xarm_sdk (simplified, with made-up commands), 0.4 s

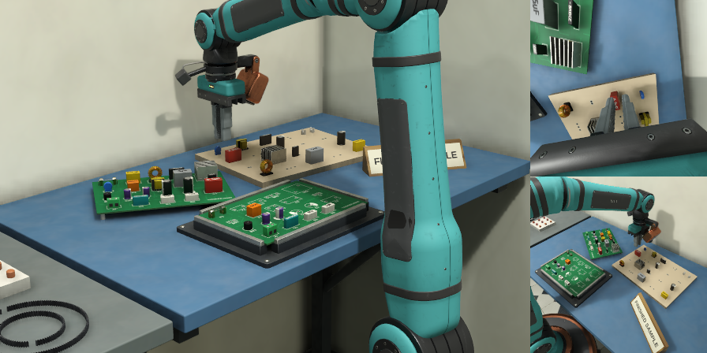R 652 -162 74, -1 0 -100, 98 -20 -1, 14. Base. Camera -585 1161 601, 61 -72 -33, -77 -64 -1
arm.set_servo_cartesian([652.1, -161.9, 74.0, -179.4, 0.0, 78.5])
arm.set_gripper_position(108)
base.move(0.0, 0.0, 0.0)

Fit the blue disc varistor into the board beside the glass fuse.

arm.set_servo_cartesian([695.7, -190.5, 60.0, -179.8, 0.0, 77.6])
base.move(0.1, 0.0, 0.0)
